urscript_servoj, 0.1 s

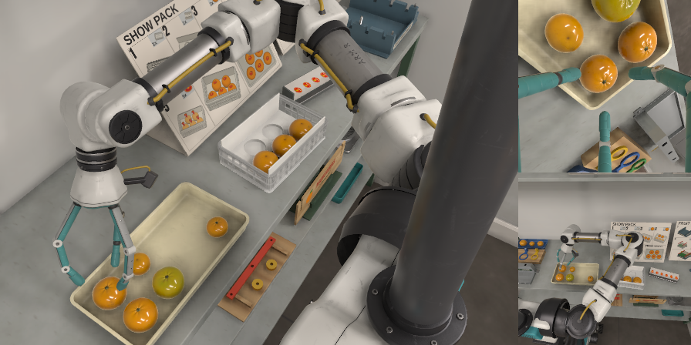R joints 107 29 -100 116 115 -60 -41, 448 92 914, -24 40 -89, -45 76 47, 66, tips 0 -40 200, 34 20 200, -34 20 200. Torso joints 284. Base. Camera 15 230 1628, 39 -52 -76, -79 -61 1
servoj([1.8652, 0.5133, -1.7369, 2.0315, 2.0111, -1.0536, -0.7107])
rq_move(158)
set_thumb([0.000, -0.040, 0.200])
set_index([0.034, 0.020, 0.200])
set_middle([-0.034, 0.020, 0.200])
set_torso([0.284])
set_base([0.000, 0.000, 0.0000])

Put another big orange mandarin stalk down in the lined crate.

servoj([1.8214, 0.4999, -1.7764, 2.0375, 1.9461, -1.0082, -0.6996])
set_index([0.034, 0.019, 0.200])
set_base([0.000, 0.000, -0.0001])
